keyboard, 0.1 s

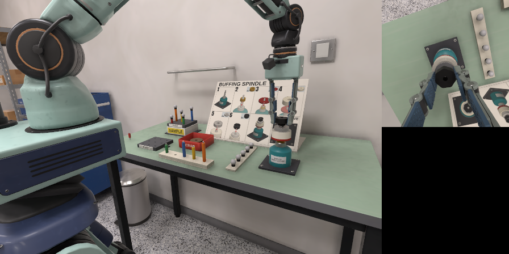R 278 161 633, 1 100 0, -80 0 60, 35. Base. Camera 328, -2 26 96, 100 7 0

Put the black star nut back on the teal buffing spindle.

> e11 x35
